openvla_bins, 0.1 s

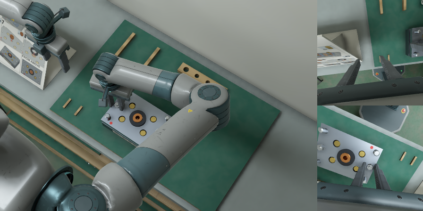R -139 -3 1729, 3 41 91, -94 -31 17, 28. L -331 -140 1692, 2 40 92, 82 51 -24, 68. Base. Camera 1658, -3 -40 -92

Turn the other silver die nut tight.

128 128 128 127 110 87 56 128 128 128 128 128 128 136 128 128 128
